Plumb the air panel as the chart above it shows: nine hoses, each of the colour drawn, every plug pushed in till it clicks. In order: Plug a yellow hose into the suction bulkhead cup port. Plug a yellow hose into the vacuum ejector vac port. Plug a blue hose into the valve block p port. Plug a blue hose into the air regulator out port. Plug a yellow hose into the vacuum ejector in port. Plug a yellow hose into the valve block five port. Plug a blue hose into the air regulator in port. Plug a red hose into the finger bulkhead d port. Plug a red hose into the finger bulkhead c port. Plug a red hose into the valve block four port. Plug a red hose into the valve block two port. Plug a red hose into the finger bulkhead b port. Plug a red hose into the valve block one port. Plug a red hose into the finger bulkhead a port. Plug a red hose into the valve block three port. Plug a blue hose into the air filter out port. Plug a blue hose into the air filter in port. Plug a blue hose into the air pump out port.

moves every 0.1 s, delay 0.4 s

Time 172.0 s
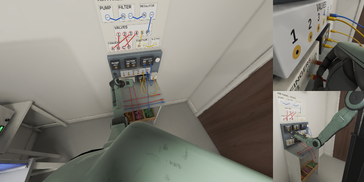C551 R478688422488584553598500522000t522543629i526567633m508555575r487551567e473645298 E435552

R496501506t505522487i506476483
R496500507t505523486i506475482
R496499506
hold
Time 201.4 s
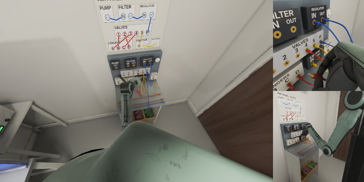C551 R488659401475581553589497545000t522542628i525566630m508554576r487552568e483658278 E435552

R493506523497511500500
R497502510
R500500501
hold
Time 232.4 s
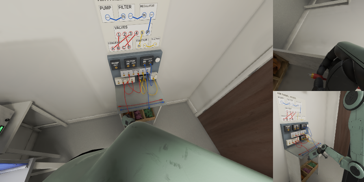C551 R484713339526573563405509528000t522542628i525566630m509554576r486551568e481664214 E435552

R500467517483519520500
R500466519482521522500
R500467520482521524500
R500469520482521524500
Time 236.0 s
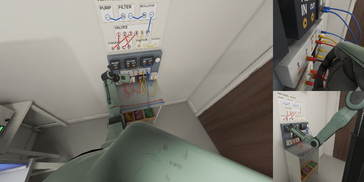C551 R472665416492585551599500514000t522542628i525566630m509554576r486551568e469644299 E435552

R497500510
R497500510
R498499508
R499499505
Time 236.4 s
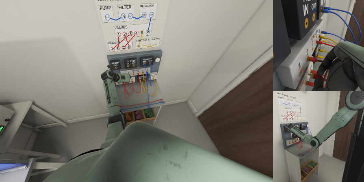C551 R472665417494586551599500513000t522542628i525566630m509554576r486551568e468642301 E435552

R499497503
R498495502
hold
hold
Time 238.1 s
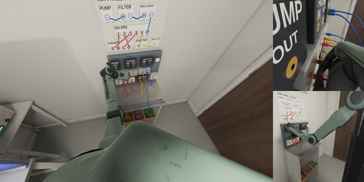C551 R470664423494586551599500513000t520544628i525567631m509554576r486551568e466637306 E435552

R496499505
R496499506
hold
hold
R496499506
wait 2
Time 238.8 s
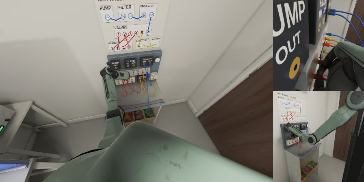C551 R470664424494586551599500513000t520544628i525567631m509554576r486551568e466637307 E435552

R498500501t503512494i503486492
R498499501t500501499i500498499
R497499501t500499500i500501500
R497498500
R499494498t500499500
R500489496i500500499
R501485491t500496500i500504499
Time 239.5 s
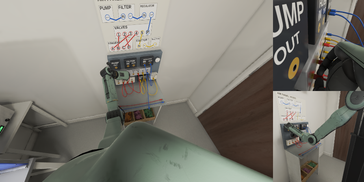C551 R470663423494586551599500513000t520543628i524568631m509554576r486551568e466637306 E435552

R502484487t501495500i499507499m500499506r500498505
R502490491t501497500i499505500m500498509r500497508
R501497497t502499500m500498509r500497508
Rm499500507r500499506
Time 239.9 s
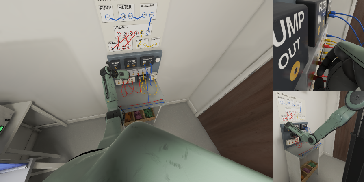C551 R470660422493586551599500513001t520542628i524569631m509554576r486551568e466638305 E435552

Rm499501505r500500504
R500499497500499500500t500498501i500501500
R498496485499493500500t500497501i500502500
R496493473497486499500r500500501
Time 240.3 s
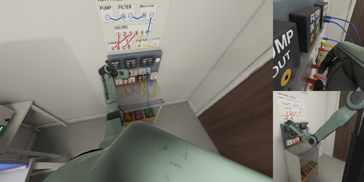C551 R470656419493586551599500514006t522538628i524575631m508551585r487548576e467639304 E435552

R495492467497483499500t500499500
R496496464497478499500
R499503462497472499500
R501508462498468499500
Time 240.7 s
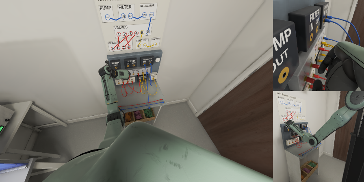C551 R469655414490587549598500521010t522536629i524577631m508552589r486548579e468644299 E435552

R504513464499465500500
R505516466499463500500
R505518469500464500500
R505521471500465501500
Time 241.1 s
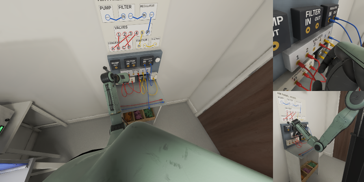C551 R467655398476589539584499554010t522535629i524577631m508553589r486548580e476655284 E435552

R505527473500467501500
R504534474500470501500
R503542476499475501500
R502548478499480501500
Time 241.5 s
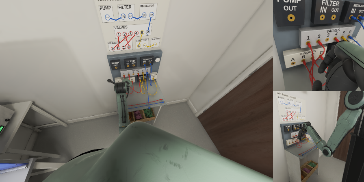C551 R468662383460589520544499590010t522535629i524577631m508553589r486548580e486661269 E435552

R502553481500485501500
R501552484500490500500
R501532490500495500500
hold
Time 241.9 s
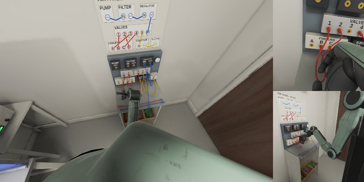C551 R469678371455589501503500600010t522535629i524577631m508553589r486548580e489664260 E435552

R500500500
hold
R499503500
R496513499
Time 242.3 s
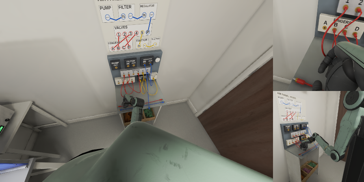C551 R470695365455589496490500599010t522535629i524577631m508553589r486548580e489665255 E435552

R493523499
R493523499
R495517499
R494511499500501499500
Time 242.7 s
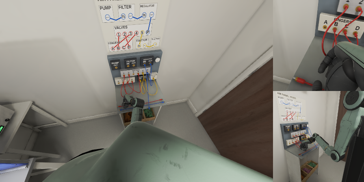C551 R469698365455589495490500600010t522535629i524577631m508553589r486548580e489665254 E435552

R492507498
R490503498500500500500
R489501499
R488500499
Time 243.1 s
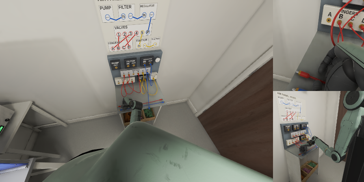C551 R466706365455589495490500600010t522535629i524577631m508553589r486548580e488665253 E435552

R489501499
R491502499t501499500
R493503499
hold
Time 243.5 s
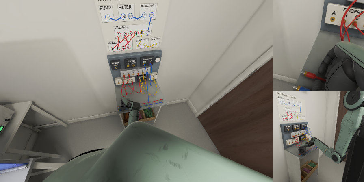C551 R461707364455589495490501600010t522536629i524577631m508553589r486548580e487665252 E435552

Ri500501500
hold
Ri499501500
Rt499499501i499501500
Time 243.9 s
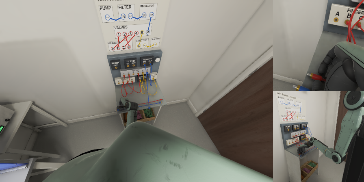C551 R458707364455589495490500600010t523535628i524577630m508553589r486548580e487666252 E435552

hold
hold
Rt499502501i500498501
Rt499504501i500496501
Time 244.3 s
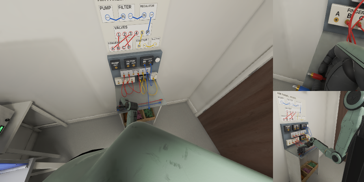C551 R458707364455589495490500600010t523535628i523577630m508553589r486548580e487666252 E435552

Ri501495500
Rt500503500i501495500
Ri501495500
Rt499502500i500495500
Rt499502500i500495500
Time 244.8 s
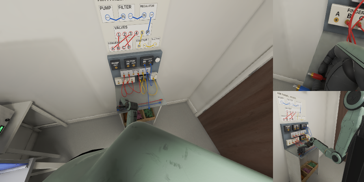C551 R458707364455589495490500600007t523538629i524575631m508552589r486548580e487666252 E435552

R500503500t499503500i500495500
Rt499499500i500499500
Rt500505498i501494497m500500499r500500498
R503503500t501512495i503489494m500500496r500500496
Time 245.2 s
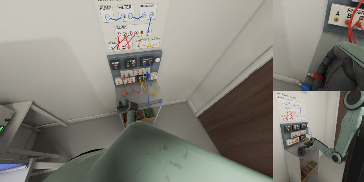C551 R458707364455589495490500600002t523540628i524569631m508552589r486548580e487666251 E435552

R509503501t501517492i503485491
R514502502i502485491m500500496r500500496
R516502502m500500496r500500497
R515501502r500500497
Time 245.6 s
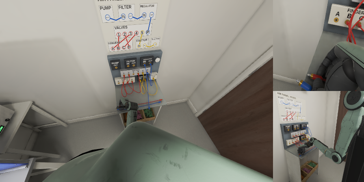C551 R459707364455589495490500600000t523541628i525566630m508552588r486548579e487666251 E435552

R511499502m501500496r500501497
R507495501
R503488500t501515493i501485492m500500496r500501497
R501481500t501511495i500489494m500500497r500501497
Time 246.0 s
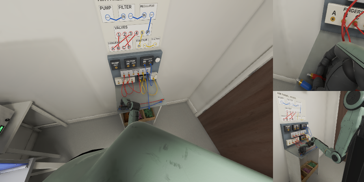C551 R464707365455589495491500600000t523542628i527566631m508553583r487548574e488665253 E435552

R500475500t500507497i500492496m500500497r500501497
R500478500t501509496i502491495m500501498r500501498
R500489500r500502499
Ri502492496m500501499
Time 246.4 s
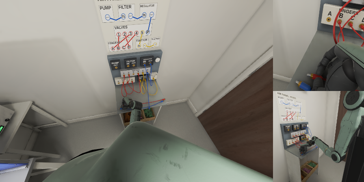C551 R467703365455589496491500600000t522542628i525566631m508553578r486549570e488665253 E435552

Rt501508497i501492496
hold
hold
hold
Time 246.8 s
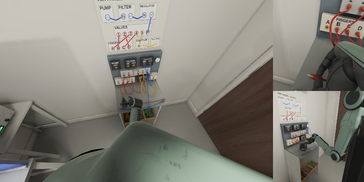C551 R467696365455589496491500600000t522542629i525566631m508554576r486551568e488665254 E435552

hold
hold
R494475505499499505500
R488451510499499510500
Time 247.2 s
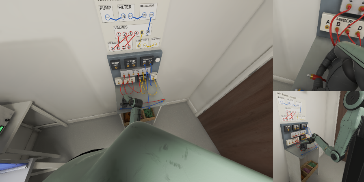C551 R467696365455589495490500600000t522542629i525566631m508554575r486552568e489665254 E435552

R486442513499498511500t501510495i502490495
R486442512498498511500t501512495i502489494
R486441512498498512500t502514494i503487493
R486442512498498512500t502515492i503486491
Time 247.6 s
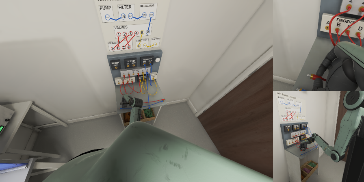C551 R465689367451587495490500599000t522542629i525566631m508554575r486552568e489664259 E435552

R487442512498498512500t502517491i503484490
R488442511499499512500t502518491
R490442510500502511500
R492442509500504511500t502516491
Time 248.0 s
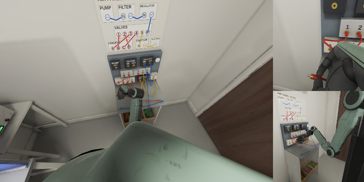C551 R458663372437577492487500599000t522542629i525566631m508554575r486552568e491660272 E435552

R494441508501507511500t502514492i502486491r500500499
R497441507502509510500t502516491i502484490
R498442505502511509500t503517490i504483489
R499443505502512509500t502516492i503485491
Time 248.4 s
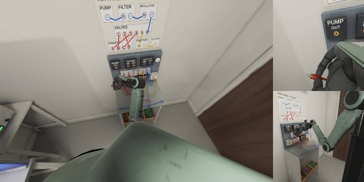C551 R452637376425566492489499599000t522542629i526566632m508554575r486552568e493655284 E435552

R500448504503515507500t501513493i503487492
R501457502503518505500t501512494i502488493
R503468500503522504500t501513493i502487492
R505477499503524502500t502516492i504484491
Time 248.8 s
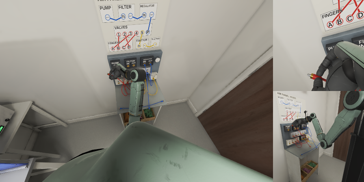C551 R451611380416554505504496600000t522542629i525566632m508554575r486552567e493650293 E435552

R505486498503524500500t502517491i503483489
R505494497503523499500
R505498497502522498500
R505498498502522498500
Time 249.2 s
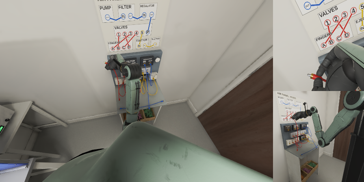C551 R452593382418547532533493594000t522542629i528566632m508554575r486552567e488649295 E435552

R504499498502522498500
R504500498502522498500
R504499497501522497500
R505500496501522497500
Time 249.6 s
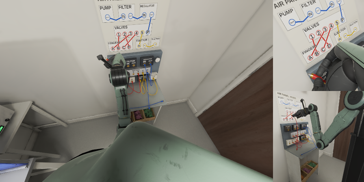C551 R455589382434546560563489577000t522543629i525566632m508554575r486552567e478650292 E435552

R506500496502523497500
R508502493502523497500
R512503487501524496500
R516505481501524495500
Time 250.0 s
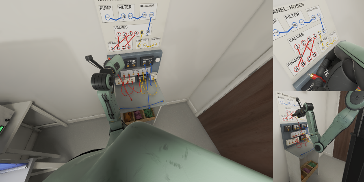C551 R459588382458545579584486552000t522542629i524566632m508554575r486552567e467651289 E435552

R520507475501522494500
R522509472501519494500
R522512472500517495500
R520517474500515496500
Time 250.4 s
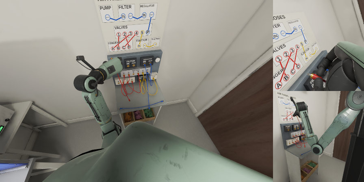C551 R465588377490544589596481520000t522542629i524566632m508554575r486552567e460651284 E435552

R516523478499512496500
R512530483499509497500
R508536488499506499500
R504541493498503500500
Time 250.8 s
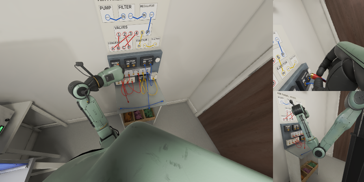C551 R475592365518541589596474493000t522542629i524566632m508554575r486552567e461655276 E435552

R501544496497501501500t501514493i503485490
R499546500497499502500t500509496i502489493
R497548504496496502500
R495550508494494503500t501511495i503487492
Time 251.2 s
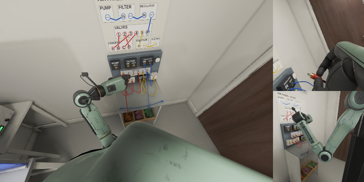C551 R480606358529541587594472482000t522542629i524566632m508554575r486552567e468661264 E435552

R493552513493493504500t501513493i503486490
R491553517492491504500t501515492i500485489
R489552519492490503500t503517491i496486491
R487548521492491503500i499484490
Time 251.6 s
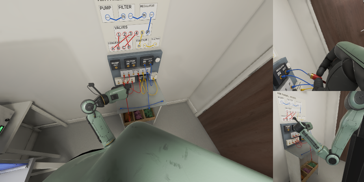C551 R479627359525545586595473487000t521542629i525566632m508554575r486552567e475665254 E435552

R485543524492492503500t505517491i502483489
R482536526491494502500i503483488
R479528528491496500500
R478523532492497499500
